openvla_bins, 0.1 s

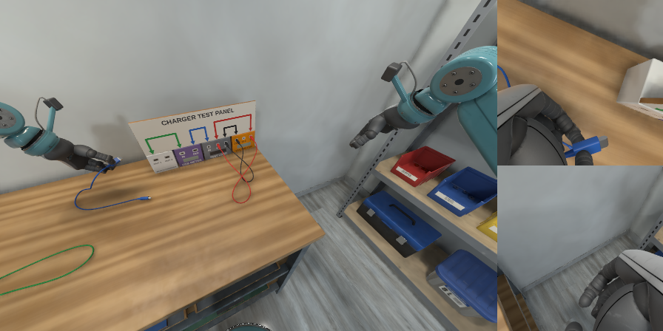R 275 -50 449, -57 64 51, 51 -21 84, 11, tips 17 28 106, 17 65 108, 7 43 74. L -393 1 495, 84 28 46, 54 -44 -72, 0, tips 18 -35 106, 19 -54 108, 6 -45 63. Base. Head 0 43. Camera 472, 0 -73 -68

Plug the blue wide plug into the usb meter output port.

128 128 128 128 128 128 30 128 128 128 128 128 128 128 128 128 131 127 130 124 124 115 0 128 128 128 128 128 128 128 128 128 128 128 128 128 128
